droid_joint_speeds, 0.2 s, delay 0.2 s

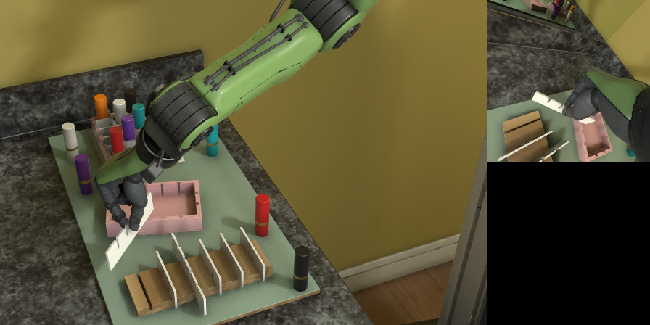R joints 9 32 75 -78 79, 452 -490 91, 1 8 -100, 14 -99 -8, 0, tips 15 41 124, 16 55 126, 7 44 66, -10 41 59. Torso joints 858. Base. Camera 1030 87 814, -66 -43 -61, -55 84 0

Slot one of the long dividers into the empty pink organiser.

[0.07, 0.05, -0.15, -0.32, 0.46, 1.00, 0.000, 0.000, 0.000, 0.000, 0.000, 0.000, 0.000, 0.000, 0.000, 0.000, 0.000, 0.000, 0.000, 0.000, 0.000, 0.00]
